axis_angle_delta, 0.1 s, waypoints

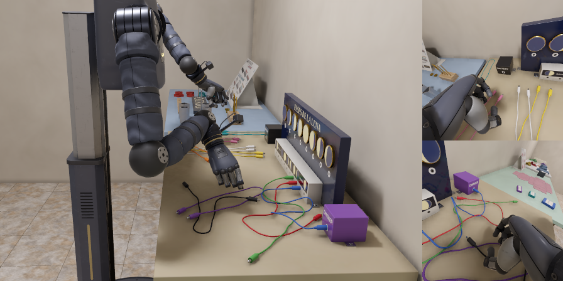R 356 -185 53, 34 7 -94, 20 -98 0, 13, tips 17 27 106, 18 67 108, 6 43 74, -10 40 66, -21 39 59. L 347 379 164, 22 -26 -94, -77 -64 0, 12, tips 17 -28 106, 18 -66 108, 6 -43 74, -10 -40 66, -21 -39 60. Base. Camera 186 -1346 558, 7 95 -30, 100 -7 2

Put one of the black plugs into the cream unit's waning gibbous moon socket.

right position: 1.3 0.2 -0.4; rotation: 0.00 -0.01 -1.00 3.8; gripper: 1.3; thumb: 0.0 0.0 0.0; index: 0.0 0.0 0.0; middle: 0.0 0.0 0.1; ring: 0.0 0.0 -0.1; little: 0.0 0.0 0.1
left position: 0.0 0.0 0.0; gripper: 1.2; thumb: 0.1 0.0 0.0; index: -0.1 0.0 0.0; middle: 0.0 0.0 0.1; ring: 0.0 0.0 -0.1; little: 0.1 0.0 0.0
base: 0.0 0.0 0.0
